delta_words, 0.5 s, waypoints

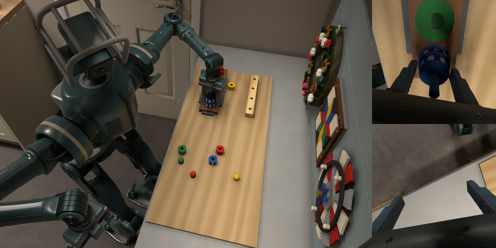R -257 881 300, 0 100 0, 47 0 88, 110. L 120 1039 1005, 0 100 1, 90 0 -43, 57. Base. Camera 1121, 0 78 63, 100 0 0

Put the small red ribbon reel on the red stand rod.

R right 0 L right 2 up 30 near 17 close 8
